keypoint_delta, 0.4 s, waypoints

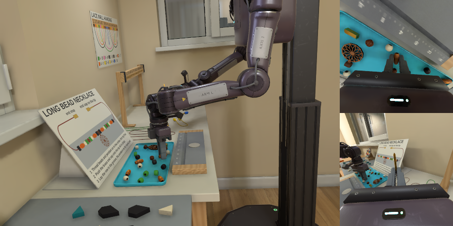R -41 226 1326, -77 0 -64, -64 1 77, 4. L -63 401 956, 0 100 0, 37 0 -93, 15. Base. Camera 417, -2 24 97, 100 8 0

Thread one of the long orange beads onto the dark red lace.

R500500500497500503503500496 L502477504493500507499500495 B500500500
